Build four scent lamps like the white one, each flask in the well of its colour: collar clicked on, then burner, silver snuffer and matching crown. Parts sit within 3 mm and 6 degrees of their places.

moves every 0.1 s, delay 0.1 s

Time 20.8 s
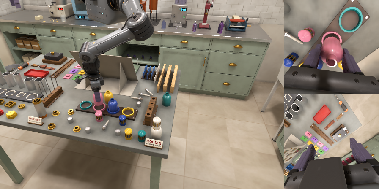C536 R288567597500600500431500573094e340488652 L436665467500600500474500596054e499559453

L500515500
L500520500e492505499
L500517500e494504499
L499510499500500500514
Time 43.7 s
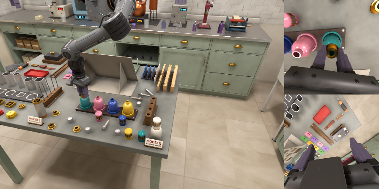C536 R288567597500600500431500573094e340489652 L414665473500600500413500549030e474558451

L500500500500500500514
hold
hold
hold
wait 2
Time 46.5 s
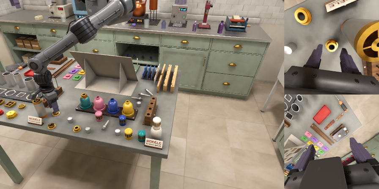C536 R288567597500600500431500573094e340488652 L373679458500600500429500570048e434567465

L500517500500500500479
L500514500
L500508499
hold
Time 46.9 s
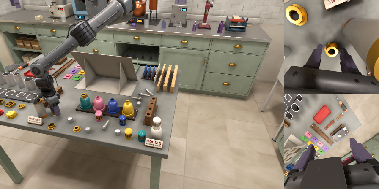C536 R288567597500600500431500573094e340488652 L373686459500600500429500570048e432572468

L500501500
hold
hold
L500500500500499500496
hold
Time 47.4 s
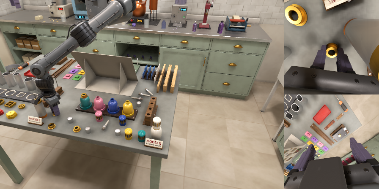C536 R288567597500600500431500573094e340488652 L373686459500600500429500570030e432572468

L500500500500500500500
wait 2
L500496500
L500492500
L501484500
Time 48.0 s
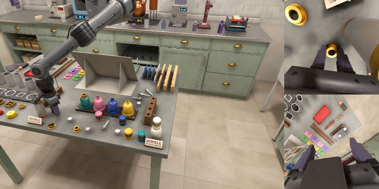C536 R288567597500600500431500573094e340488652 L373686459500600500428500570030e432572468

L504476501
L516467501500499500500
L530462504500497500500
L542460506501495500500
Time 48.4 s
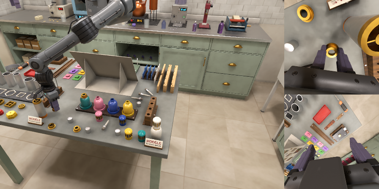C536 R288567597500600500431500573094e340488652 L376675459500600499428500569030e438565462

L550462507501495499500e552474477
L556466507501493499500e554476482
L559471508501492499500e557481487
L560478509501491500500e559486492
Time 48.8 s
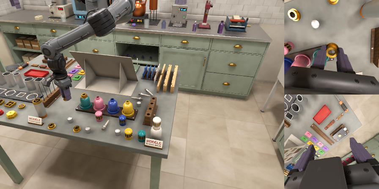C536 R288568597500600500431500573094e340489652 L397658462500600499422500563030e461554452

L563486509500491499500e561494497
L559492508500493499500e558497502
L554498508501494499500e553500506
L538500506501496500500
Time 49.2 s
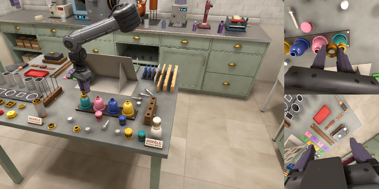C536 R288568597500600500431500573094e340489651 L424651466500600499415500553030e488550451

L523501503500498500500
L510501501
L503500500
hold
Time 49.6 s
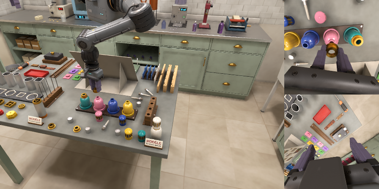C536 R288568597500600500431500573094e340489652 L436651467500600500413500549030e501550453

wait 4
L499500500
hold
hold
hold
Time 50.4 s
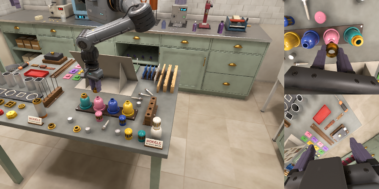C536 R288567597500600500431500573094e340489652 L436651467500600500413500549030e500550453

L500509500500500500490
L500518500
L500524501
L500525500
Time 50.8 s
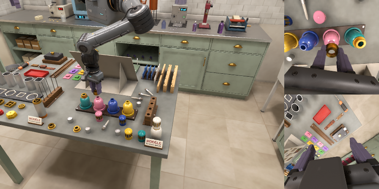C536 R288567597500600500431500573094e340489652 L436656467500600500413500549030e499552453

L500519500
L500512500
L500510500
L500510500
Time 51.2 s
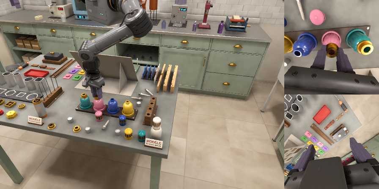C536 R288567597500600500431500573094e340489652 L436664467500600500413500549029e497555452

L500509500
L500511500
L501512500
L501511500500499500514
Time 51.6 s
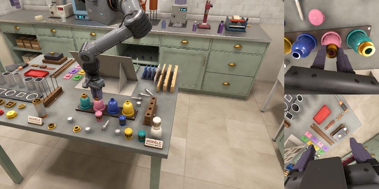C536 R288568597500600500431500573094e340489652 L436665467500600500413500550030e496556452

L501506500
L501501500
L501500500
hold
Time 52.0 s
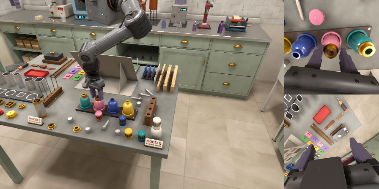C536 R288568597500600500431500573094e340489652 L436666467500600500413500549044e496557452

hold
hold
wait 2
L499494500
L497487498e500491499
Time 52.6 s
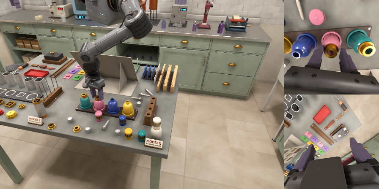C536 R288567597500600500431500573094e340489652 L436665467500600500413500549044e496556452

L489479493500497500500
L478475487500493500504
L465481480500490500500
L456489475500486499500
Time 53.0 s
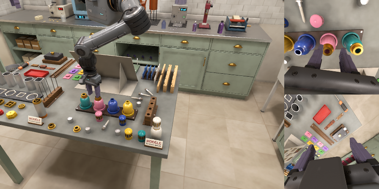C536 R288567597500600500431500573094e340489652 L431657464500600500410500544044e494552452

L451496472500482500500
L450501470500479500500e454501500
L451509470500476500500e451505503
L450518471499476500500
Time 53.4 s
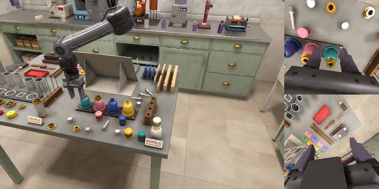C536 R288567597500600500431500573094e340488652 L410654452500600500402500519048e475552450

L455528474500479500500
L457532475500483501500
L463534477499487500500
L467533480499490500500e447523527
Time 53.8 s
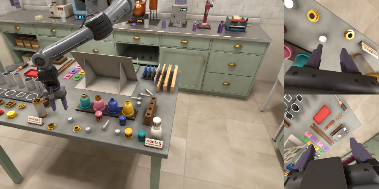C536 R288567597500600500431500573094e340488652 L389665440500600501401500486048e452561455

L473526483499493500500
L481517487499495500500
L491509493
L498504497
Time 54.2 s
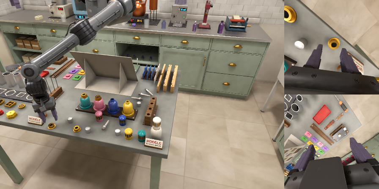C536 R288567597500600500431500573094e340489651 L377676433500600501403501474048e431571468

L500501498
L500501499499500500500
hold
hold
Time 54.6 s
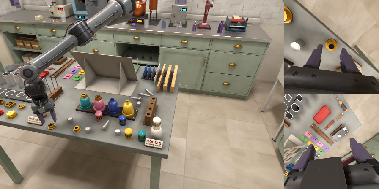C536 R288567597500600500431500573094e340489652 L376677432500600500404500473048e429572470

L501504500
L500510501
L500515501
L500518500500500500479
